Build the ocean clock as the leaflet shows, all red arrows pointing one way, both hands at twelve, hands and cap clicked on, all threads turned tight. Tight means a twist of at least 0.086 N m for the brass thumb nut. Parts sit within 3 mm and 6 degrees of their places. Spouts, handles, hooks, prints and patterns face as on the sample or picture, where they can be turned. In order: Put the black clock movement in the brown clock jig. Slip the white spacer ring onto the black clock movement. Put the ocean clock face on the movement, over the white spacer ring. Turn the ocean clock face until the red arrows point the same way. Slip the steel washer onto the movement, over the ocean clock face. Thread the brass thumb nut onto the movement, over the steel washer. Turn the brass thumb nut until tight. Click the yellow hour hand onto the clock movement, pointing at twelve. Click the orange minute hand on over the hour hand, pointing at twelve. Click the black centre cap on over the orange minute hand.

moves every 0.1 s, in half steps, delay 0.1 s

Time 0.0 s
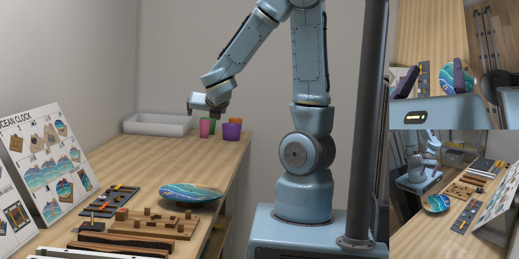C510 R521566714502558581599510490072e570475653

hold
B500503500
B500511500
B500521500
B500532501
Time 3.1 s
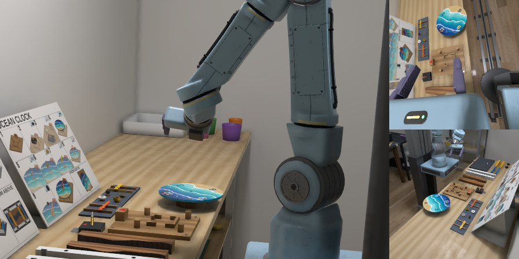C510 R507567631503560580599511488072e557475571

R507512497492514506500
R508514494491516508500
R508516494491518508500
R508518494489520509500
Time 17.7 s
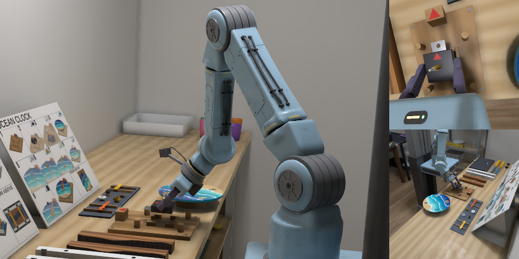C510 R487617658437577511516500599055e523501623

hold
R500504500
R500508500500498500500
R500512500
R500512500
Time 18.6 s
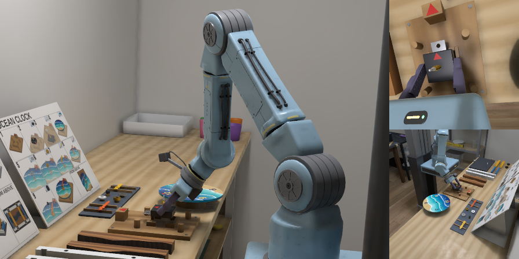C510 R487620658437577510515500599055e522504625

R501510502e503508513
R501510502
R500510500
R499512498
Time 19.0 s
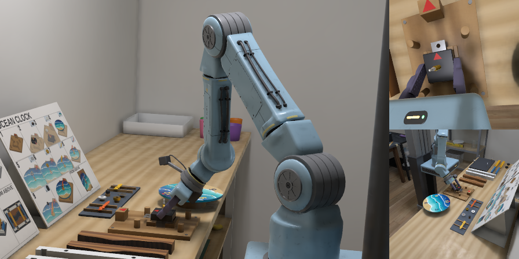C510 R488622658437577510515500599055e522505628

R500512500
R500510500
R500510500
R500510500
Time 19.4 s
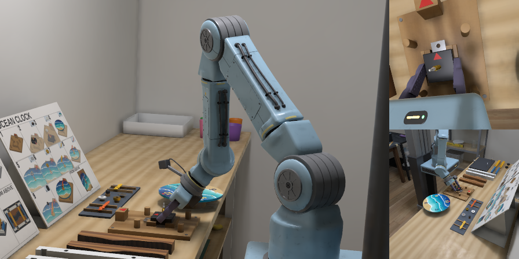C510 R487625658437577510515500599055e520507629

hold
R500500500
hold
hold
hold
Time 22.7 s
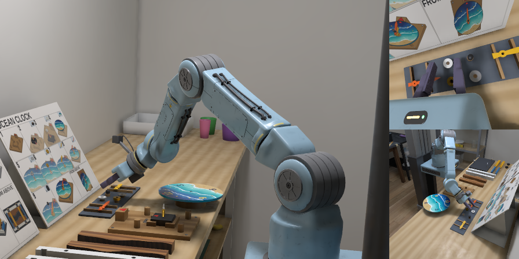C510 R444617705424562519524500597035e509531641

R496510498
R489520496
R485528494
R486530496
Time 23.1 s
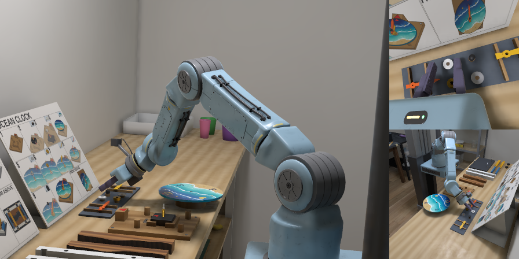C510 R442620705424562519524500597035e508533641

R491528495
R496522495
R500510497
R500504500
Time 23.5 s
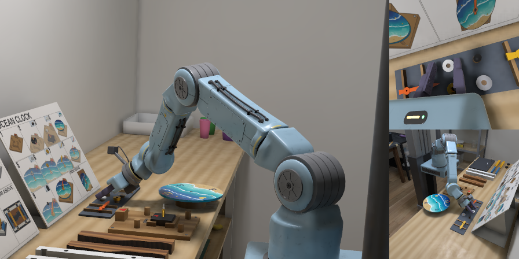C510 R441626704424562519524500597035e506537642

hold
hold
R500500500500500500465
hold
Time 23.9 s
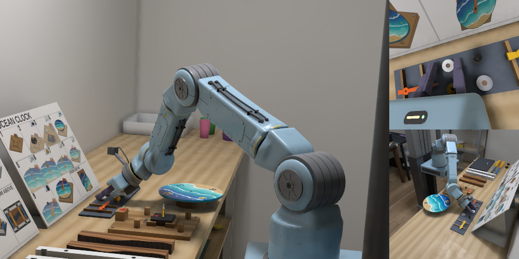C510 R440626704424562519524500597035e506537642

hold
hold
hold
hold
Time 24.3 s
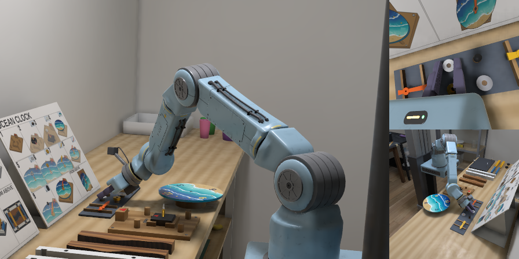C510 R440626704424562519524500597023e506537642

hold
hold
R500484500
R503468497
R516452482500496500500
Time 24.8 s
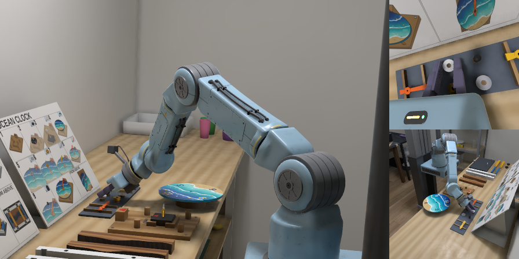C510 R440624704424562519524500597022e506536642

R534450462500492500500
R553462442498488501500
R565482425498484501500
R571492420500484500500
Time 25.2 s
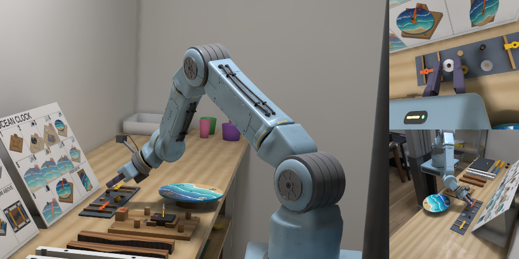C510 R449615694422561514518500598022e511524638

R572494417500484500500e547452491
R575494417500482500500
R573494418500482500500
R572494417497482500500
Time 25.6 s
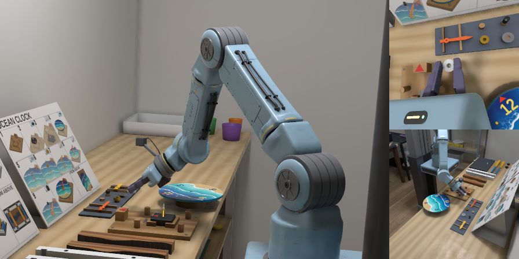C510 R465614677421561505506499600022e521513636

R573494418497484500500
R571496422500484500500
R562496430500486500500
R546496448500488500500
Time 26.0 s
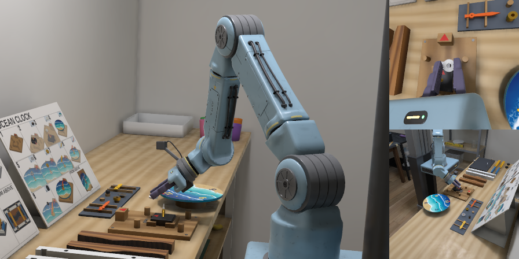C510 R481612660421561496494500600022e529506633

R529498466500492500500
R515500483
hold
hold
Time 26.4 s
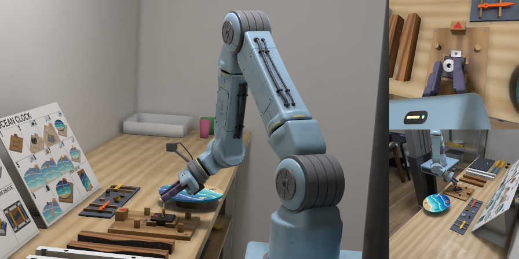C510 R486612654421561492490500600022e533503632

hold
R500504500
R500508500
R500510500
R500510500
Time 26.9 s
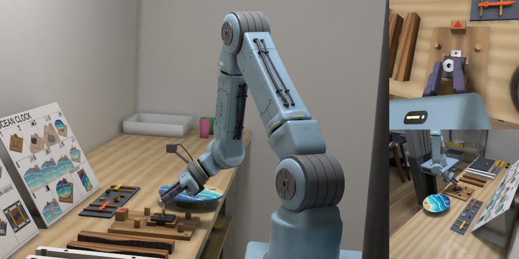C510 R486613654421561492490500599022e533504632

R500510500
R500510500
R500510500
R500510500
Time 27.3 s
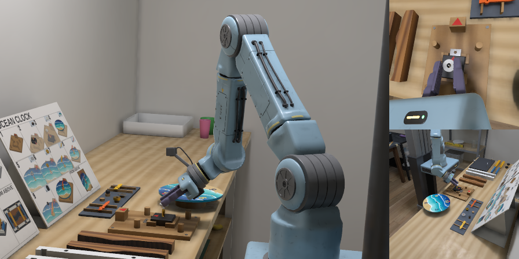C510 R486615654421561492490500600022e532505634

R500510500
R500510500
R500510500
R500510500
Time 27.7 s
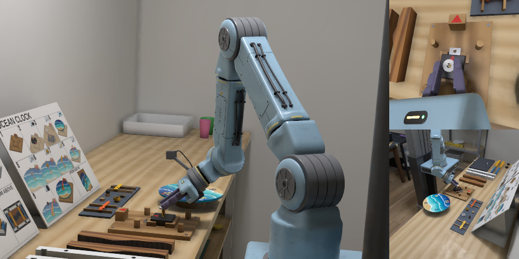C510 R486617654421561492490500599022e531507635

R500510500
R500510500
R500510500
R500512500
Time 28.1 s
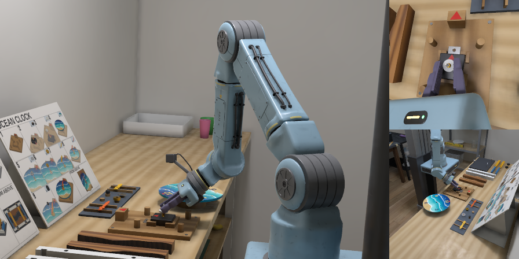C510 R486620654421561492490500599022e531509637

R500510500
R500510500
R500510500
R500510500
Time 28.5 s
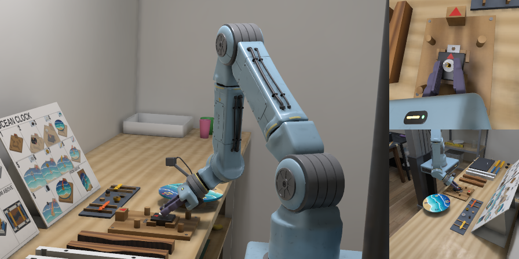C510 R486622654421561492490500599022e530511638

R500508500
R500500500
hold
hold
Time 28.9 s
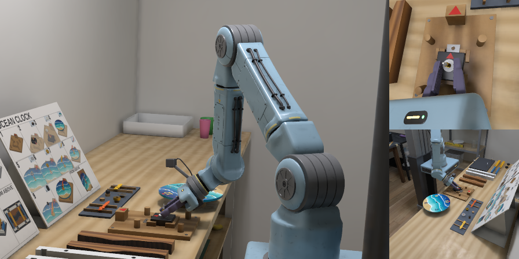C510 R486622654421561492490500599022e530512639

hold
hold
hold
R498500501500500500510
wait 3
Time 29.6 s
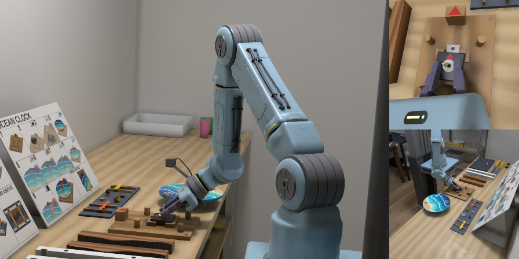C510 R486622654421561492490500599031e530512639

hold
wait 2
R501486502
R503468503
R509448511507498502500
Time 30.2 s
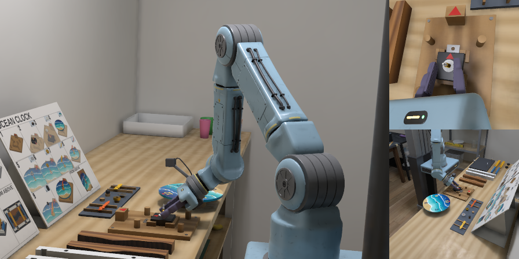C510 R486621654421561492490500600033e530511638

R515438522515496506485
R532454536529494510500
R544478549541492513500
R549492555547490514500
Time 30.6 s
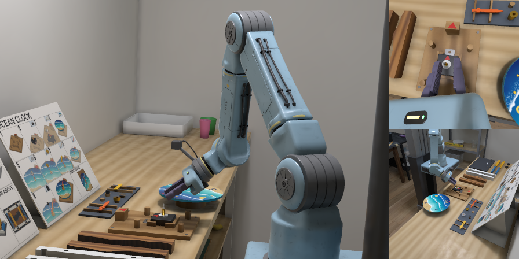C510 R490610659419559497488487598018e536503633

R549492555547490514500
R551492554545490515500
R550492552547490516500
R550492552548490515500
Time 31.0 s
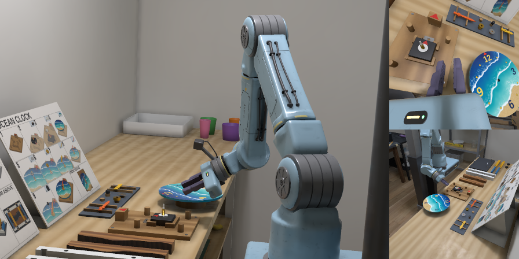C510 R501608670413549510484453587018e546506639

R550490552547492514500
R550490552548492515500
R550490552547490516500
R553490553545490515500
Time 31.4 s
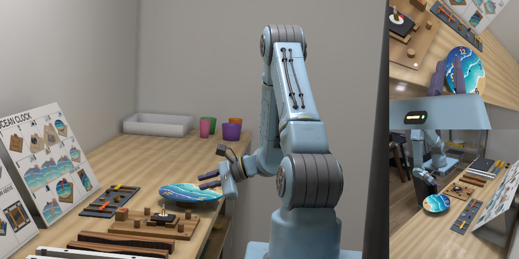C510 R512606682408533518485424564018e559511647

R550490550547490514500
R550490550548490515500
R551490551545492515500
R550490547542492515500
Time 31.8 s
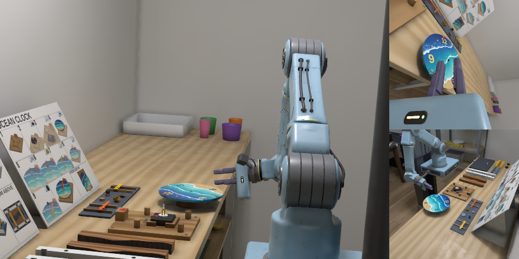C510 R523604693403516519491406532018e574520653

R543492540538492513500
R532494531530494509500
R519496518518496506500
R509498508508498504500
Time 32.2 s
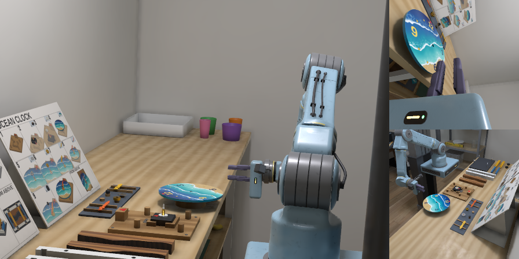C510 R532602702401502516498400504018e586528656

hold
hold
hold
hold
R497514500
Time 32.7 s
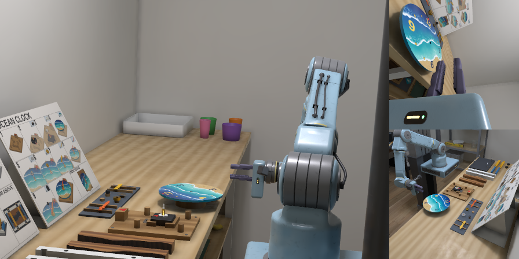C510 R534602703401500515500400500018e588530657

R497532500
R497558500
R496574498
R487570500
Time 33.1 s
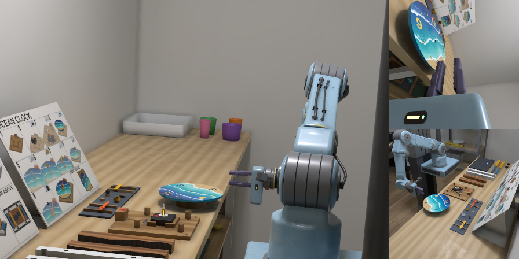C510 R533609703401500515500400500018e588535659

R474552503
R465528505
R462510507
R465504505
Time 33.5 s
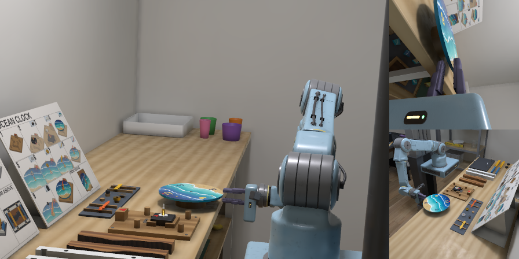C510 R528621703401500515500400500018e586546664

R474504503
R487502503
R496500501
hold
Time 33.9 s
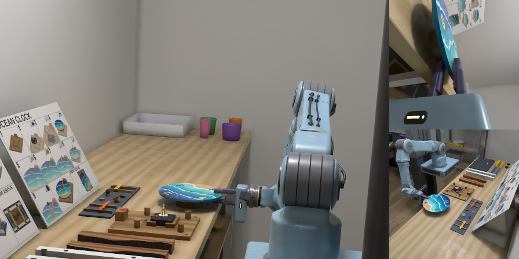C510 R522621704401500515500400500018e582546665

R500500500500500500482
hold
hold
hold
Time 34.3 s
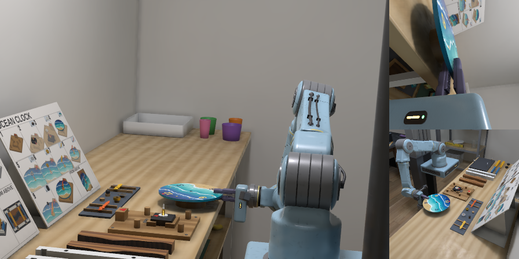C510 R522621704401500515500400500006e582546665

hold
hold
hold
hold
R500484500
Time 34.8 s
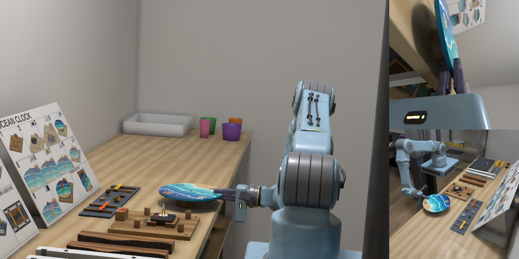C510 R522621704401500515500400500005e582546665

R499466496
R492452478
R485448456501496502500
R475462428501492502500
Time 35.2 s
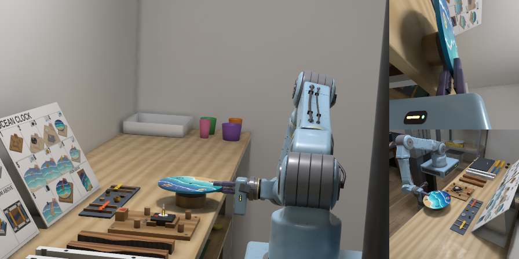C510 R521614701401500515500400500005e582540663

R469486407501490502500
R466496397500490503500
R466498394498490501500
R465498395500490500500
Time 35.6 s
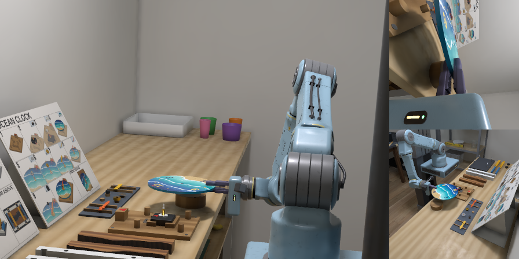C510 R515611681400500509500400500005e581532659

R464498398501488502500
R468498403501490502500
R471498413501492502500
R477498433500492500500
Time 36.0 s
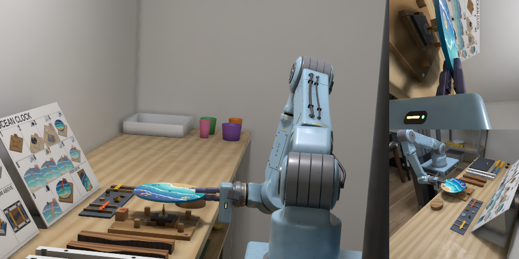C510 R507610659400500502500400500005e578531659

R485498458
R494498479
R498500494500498503500
hold
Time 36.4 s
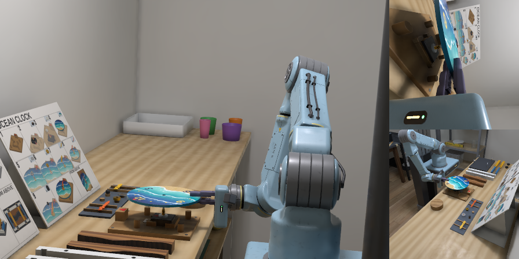C510 R505610651400501499499400500005e576531659

hold
hold
R500502500
R502508499
R502510499501500502500
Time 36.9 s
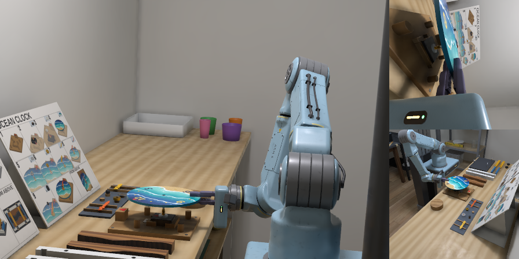C510 R505611651400500498500400500005e576532660

R500510500
R500510500501500502500e508514507
R500510500501500502500e509514505
R501510502e507514505
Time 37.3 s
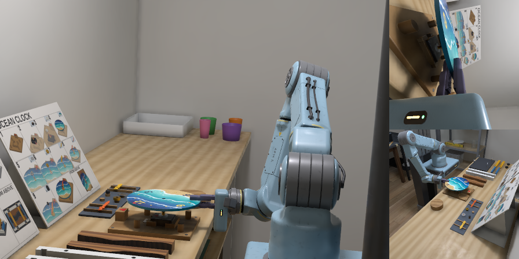C510 R505613651400500498500400499005e577534661

R500510500e502512506
R502510499e505512506
R500510500
R500510500
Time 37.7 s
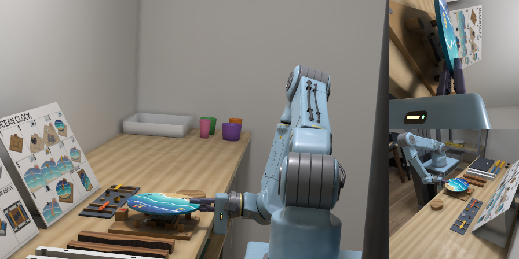C510 R505615651400500498500400499005e578537662

R500510500
R500508500
R500508500
R500510500
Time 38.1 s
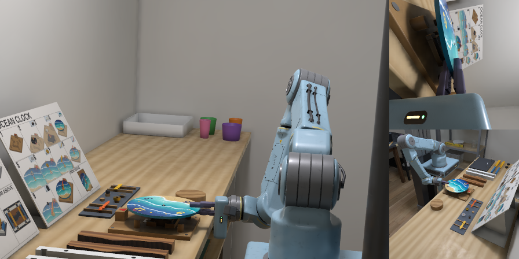C510 R505618651400500498500400499005e578540663

R500510500
R500510500
R500510500
R500510500
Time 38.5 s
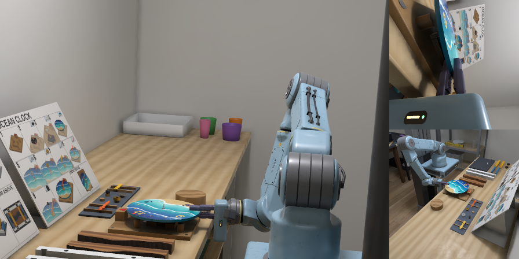C510 R505620651400500498500400499005e578542664

R500510500
R500510500
R500508500
R500500500
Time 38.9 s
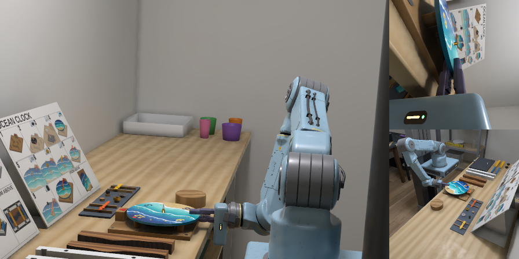C510 R505622651400500498500400499005e578545665

hold
hold
hold
hold
